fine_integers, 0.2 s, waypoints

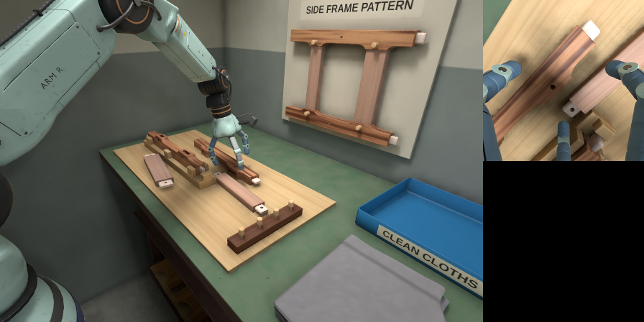R 578 106 80, 13 -18 -97, -99 -8 -12, 109, tips 0 -62 147, 54 31 147, -54 31 147. Base. Camera 24 -461 467, 64 62 -45, 69 -72 -1
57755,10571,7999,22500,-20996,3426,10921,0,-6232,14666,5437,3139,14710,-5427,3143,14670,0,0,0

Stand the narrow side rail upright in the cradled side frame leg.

57419,8910,8640,22624,-20888,3448,9265,0,-5474,14660,4561,2655,14706,-4454,2559,14665,9,-14,-5
